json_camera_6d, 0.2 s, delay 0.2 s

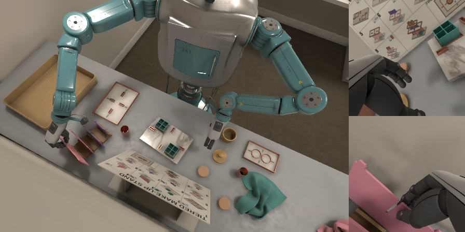R -459 110 889, -6 44 90, -65 66 -37, 0, tips 15 41 124, 23 55 125, 6 54 125. L 166 105 1003, -6 44 90, 32 -84 43, 56, tips 15 -11 125, 24 -82 126, 6 -82 125. Base. Camera 1009, 6 -44 -90
{"right": {"position": [-0.459, 0.110, 0.889], "rotation": [0.755, 0.606, -0.250, -0.653, 0.663, -0.366], "gripper": 0.000, "thumb": [0.015, 0.041, 0.124], "index": [0.023, 0.055, 0.125], "middle": [0.006, 0.054, 0.125]}, "left": {"position": [0.166, 0.105, 1.003], "rotation": [-0.944, -0.315, 0.094, 0.324, -0.843, 0.429], "gripper": 0.056, "thumb": [0.015, -0.011, 0.125], "index": [0.024, -0.082, 0.126], "middle": [0.006, -0.082, 0.125]}, "base": [0.000, 0.000, 0.000]}

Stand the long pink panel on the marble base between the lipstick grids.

{"right": {"position": [-0.443, 0.061, 0.815], "rotation": [0.761, 0.599, -0.248, -0.646, 0.668, -0.368], "gripper": 0.000, "thumb": [0.017, 0.056, 0.118], "index": [0.022, 0.046, 0.122], "middle": [0.005, 0.046, 0.121]}, "left": {"position": [0.166, 0.106, 1.002], "rotation": [-0.944, -0.315, 0.094, 0.324, -0.843, 0.429], "gripper": 0.056, "thumb": [0.015, -0.011, 0.125], "index": [0.024, -0.083, 0.126], "middle": [0.006, -0.083, 0.126]}, "base": [0.000, 0.000, 0.000]}
